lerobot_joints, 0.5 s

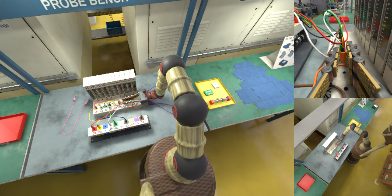R joints 5 42 41 85 87 84 10, 546 232 90, 6 99 -12, 100 -5 2, 14. Torso joints 245. Base. Camera 45 176 921, 50 -12 -86, -23 -97 0
{"j1.pos": 5.0, "j2.pos": 42.4, "j3.pos": 41.4, "j4.pos": 85.2, "j5.pos": 87.0, "j6.pos": 83.7, "j7.pos": 9.6, "grip.pos": 11, "t1.pos": 245.4, "forward.pos": 0.0, "left.pos": 0.0, "turn_left.pos": 0.0}

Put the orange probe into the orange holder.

{"j1.pos": 7.8, "j2.pos": 36.0, "j3.pos": 40.4, "j4.pos": 89.6, "j5.pos": 83.0, "j6.pos": 82.0, "j7.pos": 12.7, "grip.pos": 30, "t1.pos": 245.5, "forward.pos": 0.0, "left.pos": -0.2, "turn_left.pos": 0.0}
